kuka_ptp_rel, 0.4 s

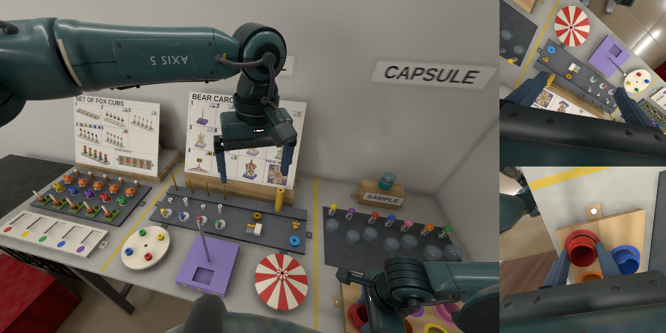R joints 36 81 -89 132 -137 61 -2, 212 -311 40, 0 -1 -100, 91 -40 0, 43. L joints 111 1 -96 83 -69 87 -100, 409 -77 360, 0 0 -100, 0 100 0, 110. Torso joints 494. Base. Head -10 40. Camera 113 -15 629, 75 -13 -64, -17 -98 0

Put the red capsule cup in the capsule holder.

R: PTP_REL {A1 -0.90, A2 -1.20, A3 -0.03, A4 -1.61, A5 -0.91, A6 -0.60, A7 0.25}
R: GRIP(57.1)
L: PTP_REL {A1 -0.04, A2 -0.05, A3 -0.03, A4 -0.06, A5 -0.02, A6 -0.02, A7 -0.02}
